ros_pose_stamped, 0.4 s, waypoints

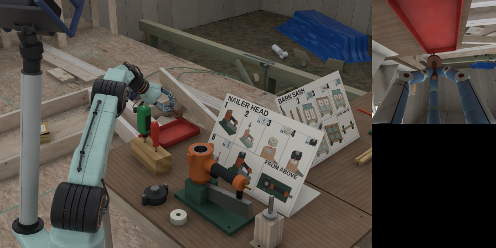R 591 475 147, 69 -14 -71, 52 78 35, 7, tips 0 -11 146, 11 7 146, -10 6 146. Base. Camera -374 -888 971, 54 70 -48, 79 -61 -1
pose: {position: {x: 0.5911, y: 0.4745, z: 0.1470}, orientation: {x: 0.329, y: 0.865, z: 0.061, w: 0.374}}
gripper: {position: 0.0075}
thumb: {thumb_x: 0.0000, thumb_y: -0.0110, thumb_z: 0.1460}
index: {index_x: 0.0108, index_y: 0.0066, index_z: 0.1462}
middle: {middle_x: -0.0101, middle_y: 0.0057, middle_z: 0.1456}
base: {forward: 0.0000, left: 0.0000, turn_left: 0.000}

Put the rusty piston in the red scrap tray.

pose: {position: {x: 0.5879, y: 0.4741, z: 0.1178}, orientation: {x: 0.329, y: 0.865, z: 0.061, w: 0.375}}
gripper: {position: 0.0000}
thumb: {thumb_x: 0.0000, thumb_y: 0.0039, thumb_z: 0.1381}
index: {index_x: -0.0091, index_y: -0.0066, index_z: 0.1321}
middle: {middle_x: 0.0078, middle_y: -0.0043, middle_z: 0.1337}
base: {forward: 0.0001, left: 0.0001, turn_left: 0.000}
